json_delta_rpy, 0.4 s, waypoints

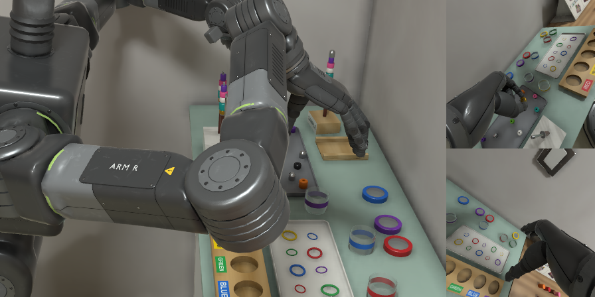R 471 -98 1055, 0 0 -100, 100 0 0, 96, tips 15 -12 123, 21 106 124, 4 106 125, -13 107 122, -28 104 102. L 436 261 912, -8 -15 -98, -87 49 0, 3, tips 15 -35 124, 15 -61 125, 7 -44 72, -10 -40 64, -22 -39 57. Base. Camera 235 -1071 1584, 8 87 -48, 100 -7 4

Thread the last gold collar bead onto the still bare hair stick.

{"right": {"position": {"x": 0.1, "y": 0.1, "z": 0.0}, "rotation": {"roll": 0.0, "pitch": -0.1, "yaw": 0.0}}, "left": {"position": {"x": -64.6, "y": 36.6, "z": 72.4}, "rotation": {"roll": 0.0, "pitch": 0.1, "yaw": -0.5}, "grip": 0.00, "thumb": {"thumb_x": 0.2, "thumb_y": -2.2, "thumb_z": -0.6}, "index": {"index_x": -0.1, "index_y": 1.8, "index_z": 0.1}, "middle": {"middle_x": -0.1, "middle_y": 0.1, "middle_z": 0.3}, "ring": {"ring_x": -0.1, "ring_y": -0.1, "ring_z": 0.4}, "little": {"little_x": 0.6, "little_y": 0.0, "little_z": 0.4}}, "base": {"forward": -0.1, "left": -0.1, "turn_left": 0.0}}
